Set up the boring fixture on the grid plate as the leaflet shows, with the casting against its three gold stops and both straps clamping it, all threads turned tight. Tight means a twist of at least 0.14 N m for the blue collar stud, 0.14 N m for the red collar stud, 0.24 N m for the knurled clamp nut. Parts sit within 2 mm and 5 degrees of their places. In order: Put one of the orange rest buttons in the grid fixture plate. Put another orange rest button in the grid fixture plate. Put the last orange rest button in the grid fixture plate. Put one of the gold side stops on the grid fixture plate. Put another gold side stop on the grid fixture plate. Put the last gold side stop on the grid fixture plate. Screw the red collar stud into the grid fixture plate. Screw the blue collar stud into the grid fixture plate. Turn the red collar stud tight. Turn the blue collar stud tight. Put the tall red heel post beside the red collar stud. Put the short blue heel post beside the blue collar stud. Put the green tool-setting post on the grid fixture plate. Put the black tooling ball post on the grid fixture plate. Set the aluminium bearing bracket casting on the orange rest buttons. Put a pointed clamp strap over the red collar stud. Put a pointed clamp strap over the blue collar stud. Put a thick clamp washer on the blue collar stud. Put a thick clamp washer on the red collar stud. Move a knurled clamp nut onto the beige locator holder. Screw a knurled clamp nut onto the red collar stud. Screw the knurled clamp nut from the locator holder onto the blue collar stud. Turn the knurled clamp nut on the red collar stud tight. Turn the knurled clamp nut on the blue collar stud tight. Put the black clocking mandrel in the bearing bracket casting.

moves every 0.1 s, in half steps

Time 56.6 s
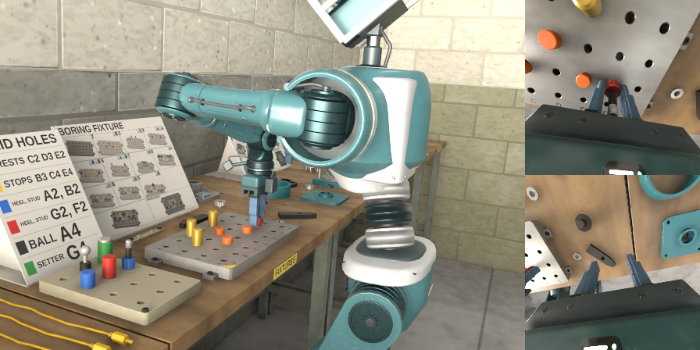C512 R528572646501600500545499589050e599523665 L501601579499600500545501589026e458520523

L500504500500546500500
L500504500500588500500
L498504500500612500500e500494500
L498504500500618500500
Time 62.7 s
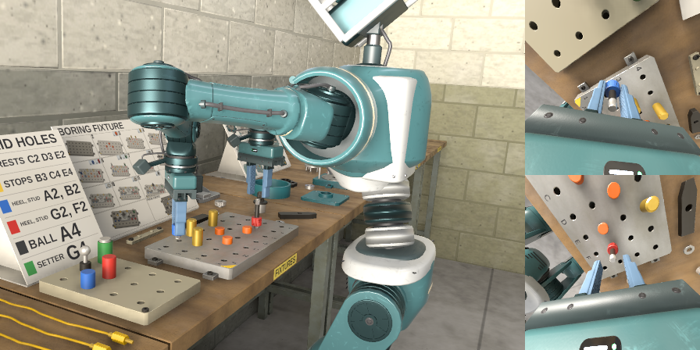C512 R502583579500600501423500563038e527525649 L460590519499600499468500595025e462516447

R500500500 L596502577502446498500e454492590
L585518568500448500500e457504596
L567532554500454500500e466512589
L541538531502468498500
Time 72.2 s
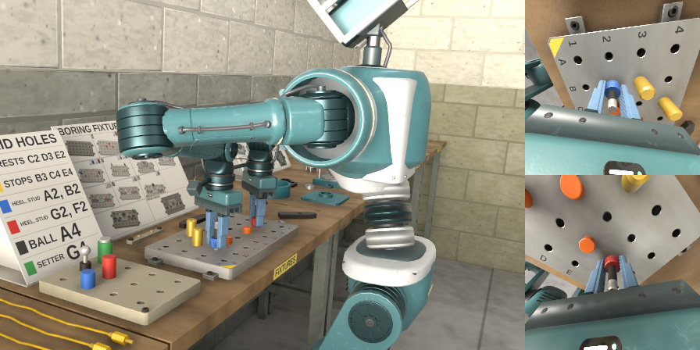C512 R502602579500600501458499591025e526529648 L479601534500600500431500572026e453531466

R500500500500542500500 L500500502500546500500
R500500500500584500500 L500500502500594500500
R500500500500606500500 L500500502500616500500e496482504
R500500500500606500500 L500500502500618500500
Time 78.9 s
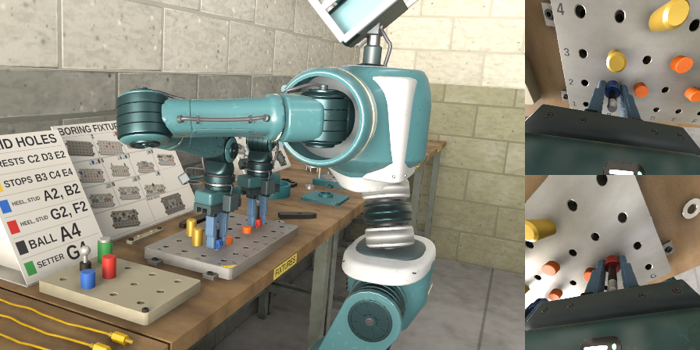C512 R502602579500600500579499562025e528535648 L479602534499600500564501576025e452526467

R500500500500606500500 L500500500500616500500
R500500500500606500500 L500500500500616500500
R500500500502608500500 L500500500500616500500
R500500500502606500500e502514498 L500500500500616500500e501482508
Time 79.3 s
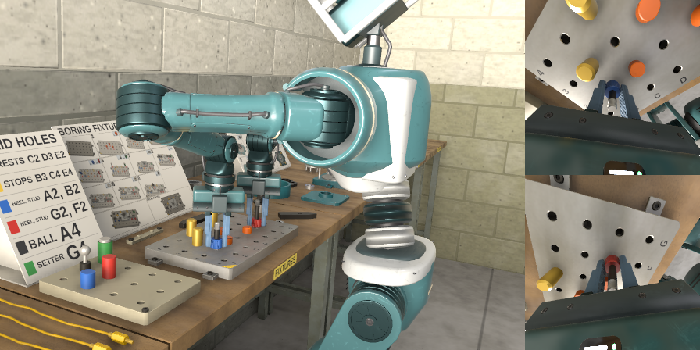C512 R502602579500600501599500490025e529540648 L479602534499600500600501504025e452523469

R500500500500606500500 L500500500500618500500
R500500500500608500500 L500500500500618500500
R500500500500606500500 L500500500500616500500
R500500500500608500500 L500500500500616500500e499480508
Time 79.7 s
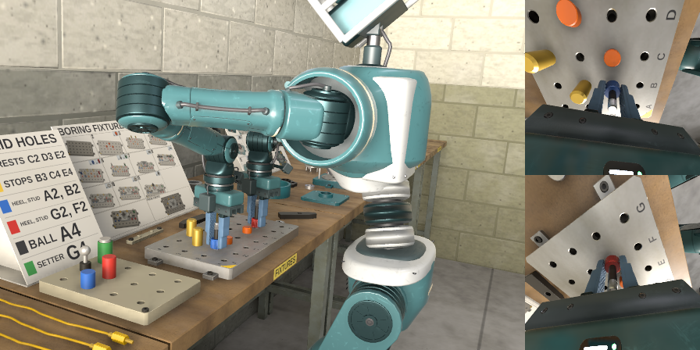C512 R502602579500600501564500424025e530544648 L479602534499600500569501428025e451520470

R500500500500606500500 L500500500500616500500
R500500500500606500500 L500500500500616500500
R500500500500606500500 L500500502500616500500
R500500500500606500500 L500500502500616500500e500482514
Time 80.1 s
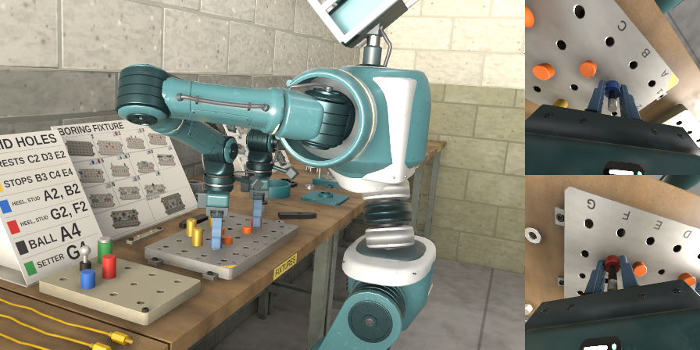C512 R502602579500600501494501400025e532549648 L479602534499600500494500400025e451517471

R500500500500606500500 L500500502500616500500
R500500500500608500500e505520492 L500500502500618500500
R500500500502608500500 L500500502500616500500
R500500500500608500500 L500500502500618500500
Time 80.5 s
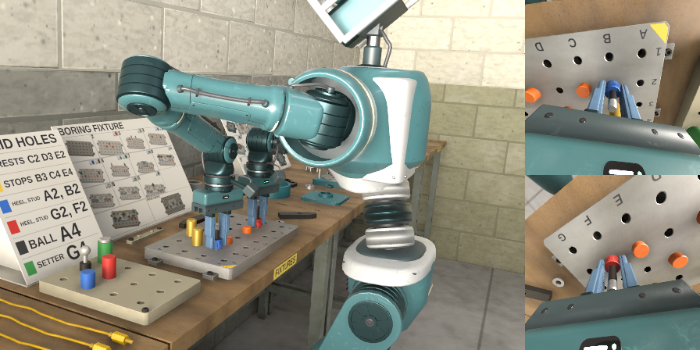C512 R502602579500600501433501426025e534554647 L479602534499600500428499430025e451513473

R500500500500606500500 L500500502500616500500e501484512
R500500500500592500510 L500500502500602500510
R500500500500522500509 L500500502500524500509
R500500500500444500500 L500500500500440500500
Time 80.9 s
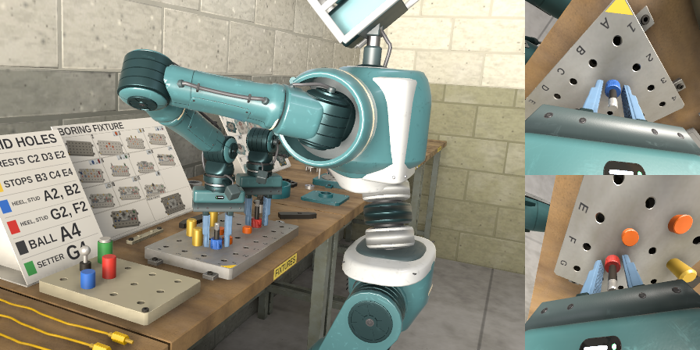C512 R502602579500600501406500465034e535558645 L479602534499600500403499475034e451511475

R500500500500402500500 L500500500500392500500e499512492
R500500500500394500500 L500500500500384500500
R500500500500394500500 L500500500500384500500
R500500500500392500500 L500500500500382500500
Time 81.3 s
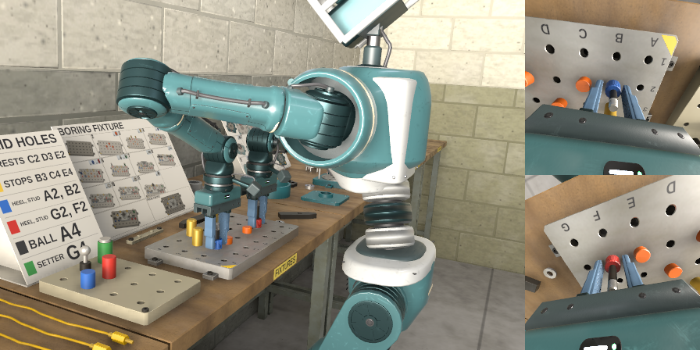C512 R502603579500600501456501410034e533553647 L479602534499600500453500412034e451514473

R500500500500394500500 L500502500500384500500e500512498
R500500500500394500500 L500500500500384500500
R500500500500392500500 L500500500500384500500
R500500500500394500500 L500500498500384500500
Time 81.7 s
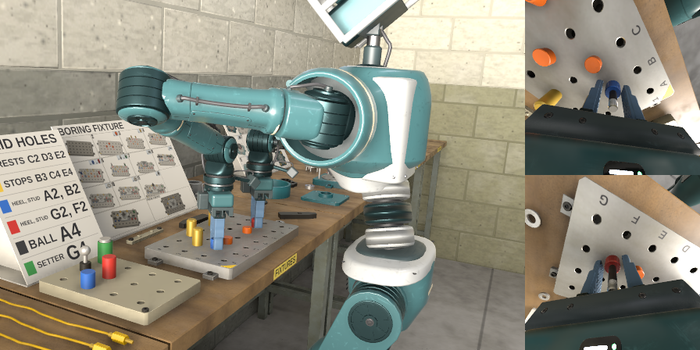C512 R502603579500600501531501405034e531548648 L479602534499600500534501406034e451517471

R500500500500394500500e490470503 L500500500500384500500e500514496
R500500500500394498500 L500500500500384500500
R500498500500394500500 L500500500500384500500
R500498500500392500500 L500500500500382500500e501516494
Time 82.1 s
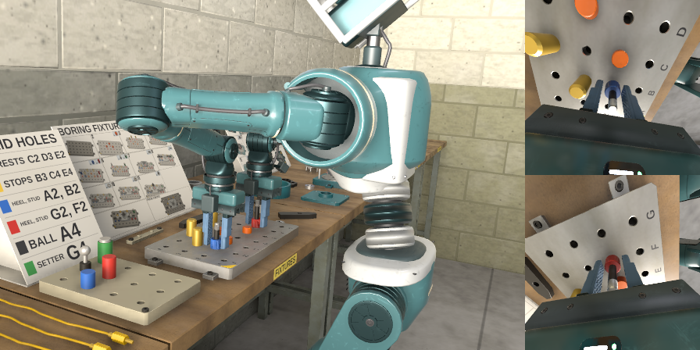C512 R502602579500600501588501453034e529542648 L479602534499600500593501463034e452521469

R500500500500392500500 L500500500500382500500
R500500500500394500500 L500500500500384500500e500512496
R500500500500394498500 L500500500500384500500
R500500500500392498500 L500500500500382500500
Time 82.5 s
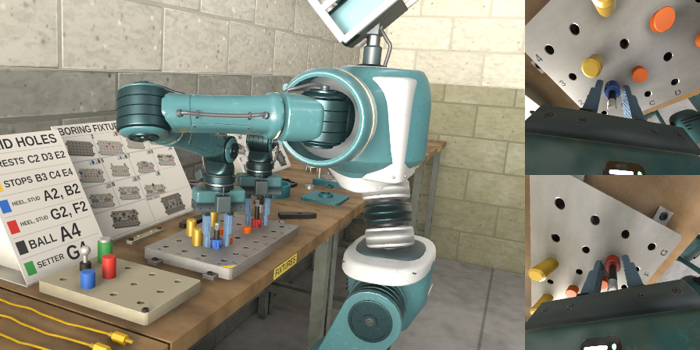C512 R502602579500600501596499527034e528538648 L479602534499600500590501543034e452524469

R500502500500392500500 L500502500500382500500e501514494
R500500500498392500500 L500500500500384500500
R500500500500392500500 L500500500500384500500
R500500500500392500500 L500500500500382500500e503518494
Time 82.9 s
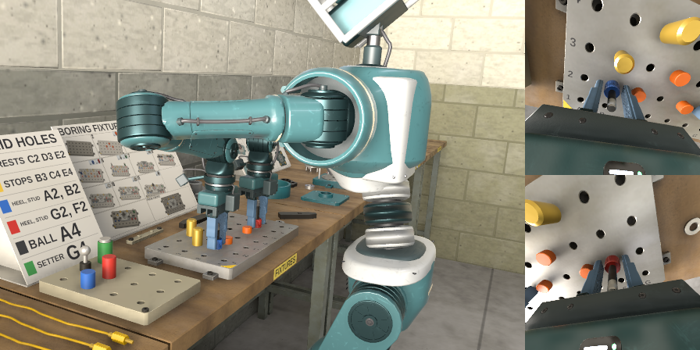C512 R502603579500600501550499587034e527534648 L479602534499600499528501596034e452527467

R500500500500394500500 L500500500502382500500
R500498500500402498500 L500500500502392500500e503512492
R500498500500436500500 L500500500500432500500
R500500500500474500500 L500500500500472500500
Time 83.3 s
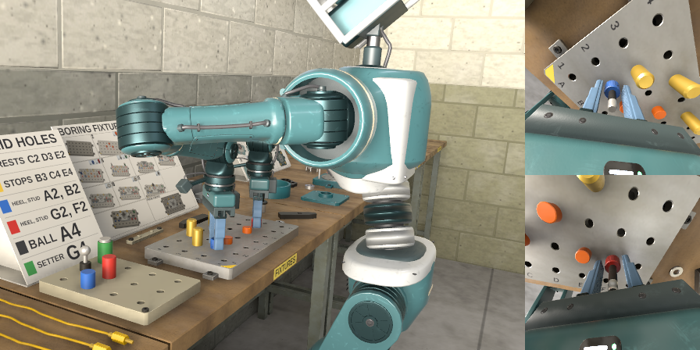C512 R502602579500600501495499600034e526531648 L479602534499600500467500594034e453530466

R500500502500496500500
R500500500500500500485 L500500500500500500485
hold
hold
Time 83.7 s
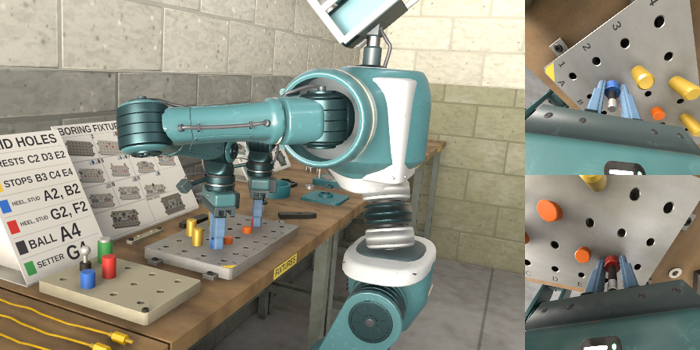C512 R502602579500600501494499600025e526531648 L479602534499600500466500594026e453530466

hold
hold
R500500500500500500492 L500500502500500500492
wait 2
R500500500500544500500 L500500502500548500500
R500500500500586500500 L500500502500594500500e497486506
R500500500500604500500 L500500502500614500500
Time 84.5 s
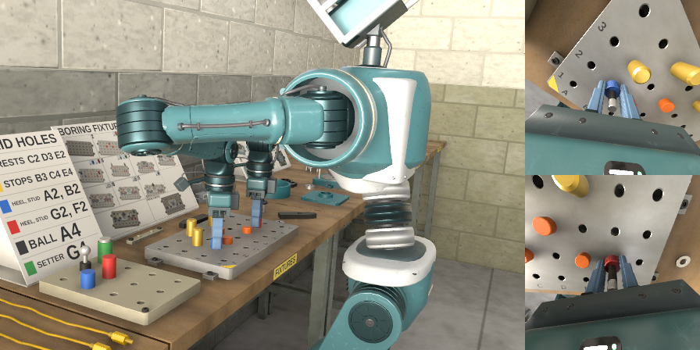C512 R502602579500600501515499599025e527532648 L479602534499600500487500599025e452529467

R500500500500606500500e504510502 L500500502500616500500
R500500500500608500500 L500500502500618500500
R500500500500606500500 L500500500500618500500e497480506
R500500500500606500500 L500500500500618500500
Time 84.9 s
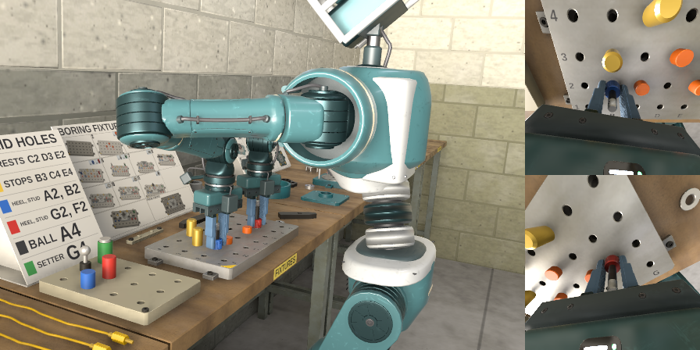C512 R502602579500600501584499554025e528535648 L479602534499600500572501570025e452526468

R500500500500606500500 L500500500500618500500
R500500500500608500500 L500500500500618500500e499482508
R500500500500608500500 L500500500500618500500
R500500500500606500500 L500500500500616500500
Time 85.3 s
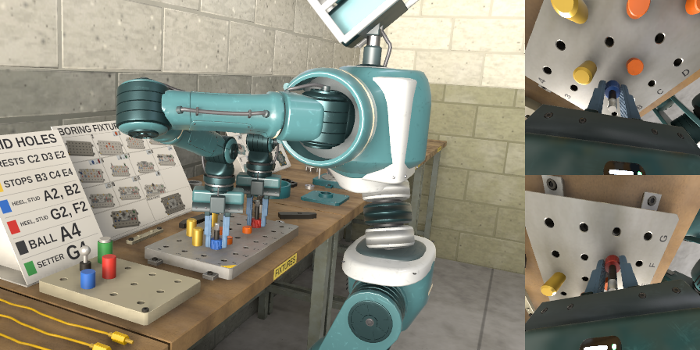C512 R502603579500600501599500489025e529540648 L479602534499600500600501503025e452522469

R500500500500606500500 L500500500498616500500
R500500500500608500500 L500500500498616500500e498482514
R500500500500608500500 L500500500500616500500
R500500500500608500500 L500500502500618500500
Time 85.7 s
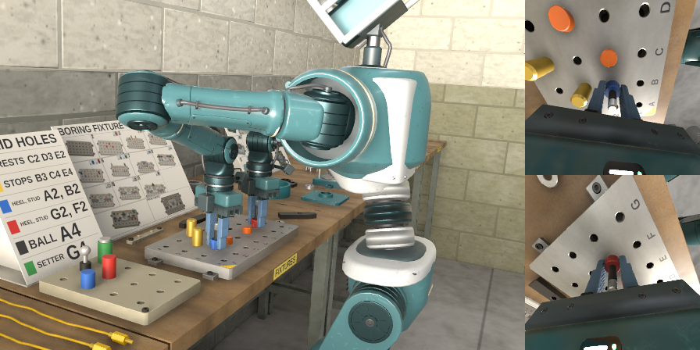C512 R502603579500600501557500418025e531545648 L479602534499600500562500421025e451519470

R500500500500606500500 L500500502500618500500e499484510
R500500500500606500500 L500500502500616500500
R500500500500608500500 L500500502500616500500
R500500500500606500500 L500500502500616500500e499482508
